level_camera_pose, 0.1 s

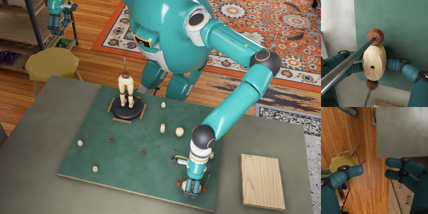R -358 734 1044, 0 100 -1, -21 -1 -98, 35, tips 0 -27 129, 12 26 131, -12 25 131. L 152 951 475, -6 97 -22, 21 23 95, 34, tips 0 26 129, 12 -24 130, -12 -25 130. Base. Camera 990, 4 75 66, 100 -5 0
R410683511500600499479499402035t500500500i500500500m500500500 L538738369494597478521523595034t500500500i500500500m500500500 B500500500

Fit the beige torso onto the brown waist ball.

R411684511500600499479499402035i500499500 L538736369494597478521523595019t500496499i500503499m500503499
